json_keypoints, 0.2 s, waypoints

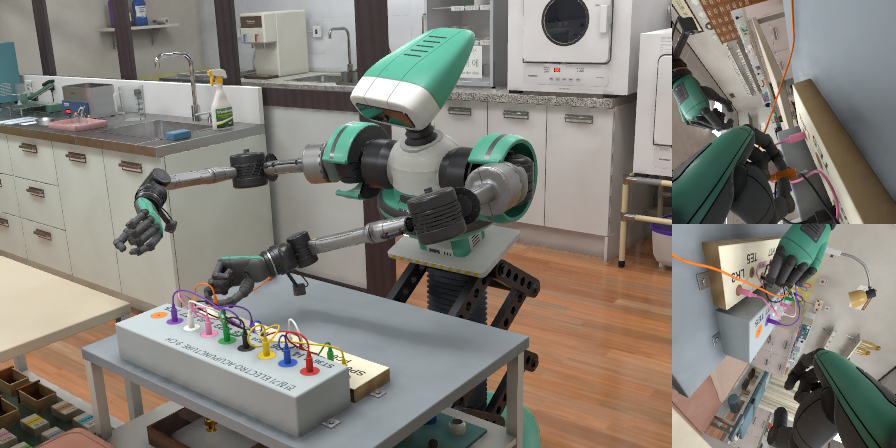R 704 -351 175, 90 0 -43, 0 100 -1, 12, tips 17 27 107, 18 66 107, 6 43 74, -10 40 66, -22 39 59. L 635 -156 75, 91 13 -39, -17 98 -7, 0, tips 15 -35 107, 19 -56 108, 6 -45 62, -10 -44 56, -22 -42 50. Base. Camera 1573 1043 676, -71 -64 -28, -66 75 -5
{"right": {"points": [595.5, -350.4, 226.0, 704.0, -366.7, 174.7, 703.9, -334.5, 174.5], "thumb": [17.2, 27.4, 106.8], "index": [17.5, 66.1, 107.5], "middle": [6.3, 43.3, 74.3], "ring": [-10.0, 40.1, 65.9], "little": [-21.6, 39.0, 59.2]}, "left": {"points": [526.2, -171.4, 121.8, 633.8, -145.9, 74.0, 637.2, -165.8, 75.5], "thumb": [15.1, -35.3, 106.6], "index": [19.1, -56.1, 107.9], "middle": [6.2, -45.0, 62.4], "ring": [-10.3, -43.6, 55.6], "little": [-21.9, -41.8, 50.4]}, "base": [0.0, 0.0, 0.000]}

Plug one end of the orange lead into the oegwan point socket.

{"right": {"points": [595.3, -350.1, 226.0, 703.8, -366.4, 174.7, 703.7, -334.3, 174.5], "thumb": [17.2, 27.6, 106.8], "index": [17.5, 66.7, 107.6], "middle": [6.3, 43.3, 74.4], "ring": [-10.1, 40.1, 65.5], "little": [-21.0, 39.0, 58.6]}, "left": {"points": [526.0, -171.5, 122.1, 633.5, -146.2, 74.3, 636.9, -165.9, 75.6], "thumb": [17.1, -43.0, 102.8], "index": [19.8, -50.4, 104.7], "middle": [6.2, -45.0, 62.3], "ring": [-10.4, -43.8, 55.2], "little": [-21.4, -41.6, 50.8]}}
